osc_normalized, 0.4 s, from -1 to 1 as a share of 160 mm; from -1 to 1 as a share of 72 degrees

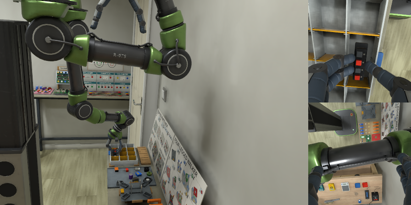R 274 -202 1619, 0 0 -100, 100 0 0, 126, tips 0 -75 146, 12 74 147, -12 74 147. L 306 429 847, 2 0 -100, -100 0 -2, 16, tips 0 17 145, 12 -16 147, -12 -16 147. Base. Camera 235 -981 1625, 20 93 -30, 98 -18 8

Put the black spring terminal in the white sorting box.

[0.000, 0.000, 0.000, 0.000, 0.000, 0.000, -1.00, 0.000, 0.000, 0.000, 0.000, 0.000, 0.000, 0.000, 0.000, 0.000, -0.002, -0.004, 0.003, 0.000, 0.000, 0.000, 0.67, 0.000, 0.010, -0.001, 0.000, 0.000, 0.000, 0.000, 0.000, 0.000, 0.000, 0.000, 0.000]
